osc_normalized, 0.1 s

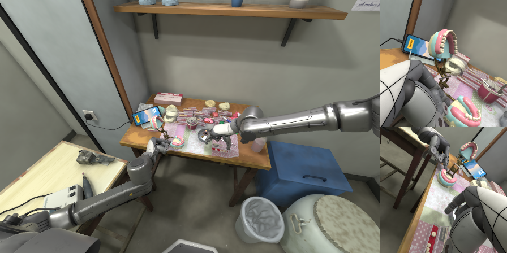R 603 -28 38, 0 0 -100, 19 98 0, 64, tips 10 -4 134, 17 104 135, 7 47 81, -11 43 71. L 575 213 31, 64 -57 -52, -68 -73 -4, 0, tips 22 -48 87, 18 -54 135, 7 -47 81, -10 -44 71. Camera 134 16 628, 69 14 -71, 19 -98 0

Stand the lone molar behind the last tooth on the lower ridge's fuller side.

[-0.005, -0.001, -0.017, 0.000, 0.000, 0.000, 0.03, 0.004, 0.021, -0.002, 0.000, -0.021, -0.009, 0.000, 0.000, 0.000, 0.000, 0.000, 0.000, 0.000, 0.000, 0.000, 0.000, 0.000, 0.000, 1.00, 0.000, 0.000, 0.000, 0.000, 0.000, 0.000, 0.000, 0.000, 0.000, 0.000, 0.000, 0.000]
